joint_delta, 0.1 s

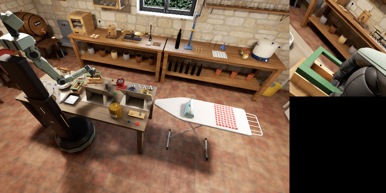R joints 36 10 91 34 -74 -55, 577 -210 175, 10 1 -99, 95 28 10, 11, tips 20 40 148, 30 70 150, 8 69 150, -14 51 67. Torso joints 806. Base. Camera -851 -1315 1447, 68 15 -72, 24 -97 3

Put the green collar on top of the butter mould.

R461517431507558491489t502522492i499488496m499489495r500499501 B500500500
